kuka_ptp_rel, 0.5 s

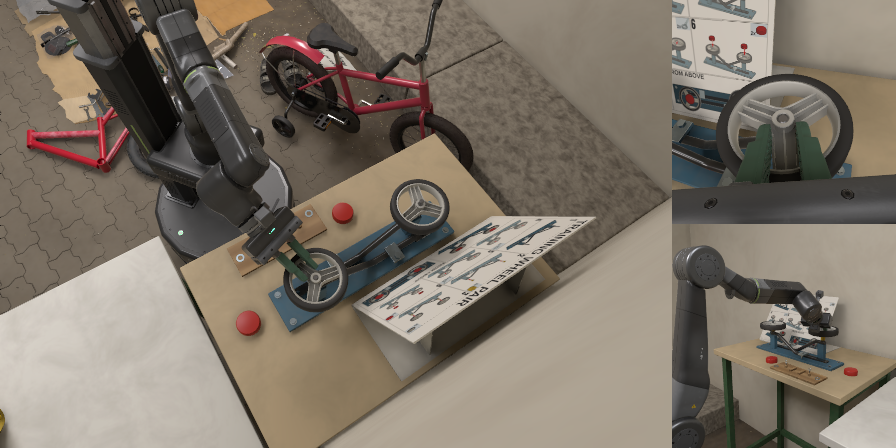R joints 40 20 75 37 34 135, 555 -384 157, 82 -25 -52, -29 -96 0, 21. Torso joints 242. Camera 688 -628 964, -13 40 -91, 93 36 3

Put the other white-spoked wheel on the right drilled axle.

PTP_REL {A1 0.25, A2 0.51, A3 1.08, A4 1.98, A5 -1.12, A6 -2.36}
GRIP(33.0)
